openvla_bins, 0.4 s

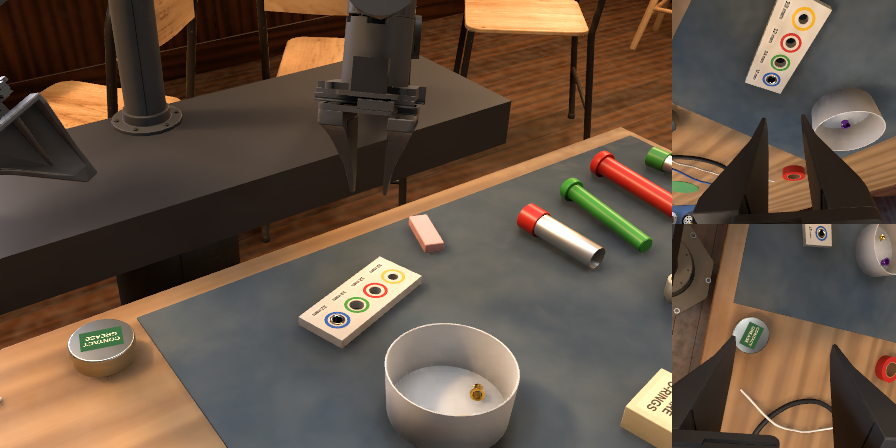R -221 -48 661, 51 72 47, 61 8 -79, 75. L 31 -40 749, -8 97 21, 99 11 -12, 27. Camera 510, 0 -84 -54

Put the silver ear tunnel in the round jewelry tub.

128 128 128 128 128 128 255 100 186 110 124 141 120 82
